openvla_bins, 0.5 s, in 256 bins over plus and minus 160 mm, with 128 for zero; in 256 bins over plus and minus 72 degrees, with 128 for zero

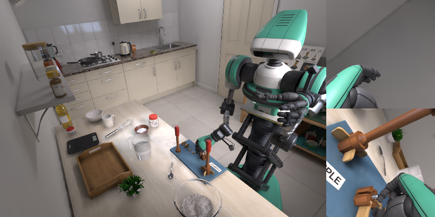R 229 273 1139, -24 61 75, -88 20 -44, 5, tips 15 32 124, 16 61 126, 7 43 71, -10 40 63, -22 40 57. L 313 -16 530, -100 -1 -4, -3 -37 93, 96, tips 15 12 123, 21 -106 124, 4 -106 125, -13 -107 122, -28 -104 102. Base. Camera 855, -8 -87 -49

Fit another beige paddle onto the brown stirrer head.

127 123 125 128 128 128 15 128 128 128 128 128 128 128 128 130 128 128 130 128 128 129 128 128 128 128 128 128 255 128 128 128 128 128 128 128 128 128 128 128 128 128 128 128 128 128 128
